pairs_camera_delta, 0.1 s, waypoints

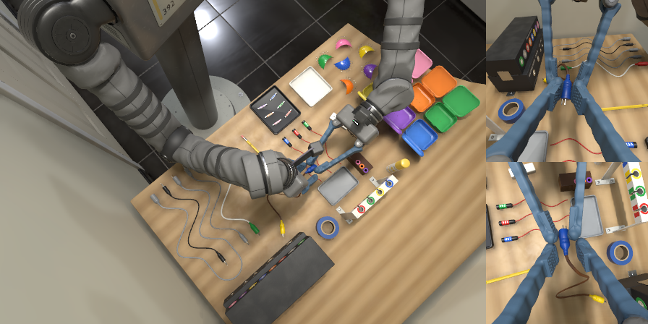R 158 30 833, 49 3 87, 60 71 -36, 26. L 183 7 833, -67 70 24, -59 -70 39, 12. Camera 1747, -1 -20 -98

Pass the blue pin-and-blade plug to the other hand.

R: position x=+2 y=-1 z=+2 rotation rx=+0.0 ry=+0.1 rz=+0.0 | L: position x=+0 y=+0 z=+0 grip=-12
